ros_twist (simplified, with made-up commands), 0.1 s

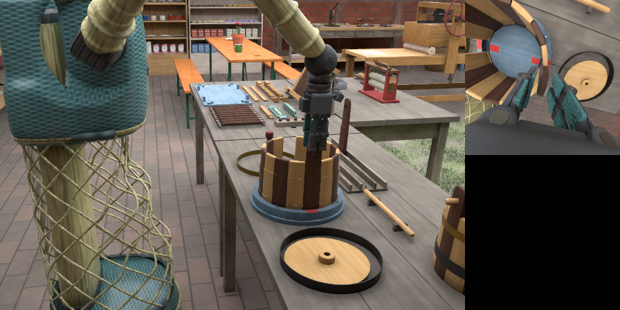R 692 -465 249, 0 0 -100, 8 -100 0, 30. Base. Camera 329 -1619 666, 10 93 -36, 99 -11 1

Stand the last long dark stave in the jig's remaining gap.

twist: {linear: {x: 0.001, y: 0.002, z: 0.083}, angular: {x: 0.00, y: 0.00, z: 0.00}}
gripper: {position: 0.030}
cmd_vel: {linear: {x: 0.000, y: 0.000}, angular: {z: 0.00}}
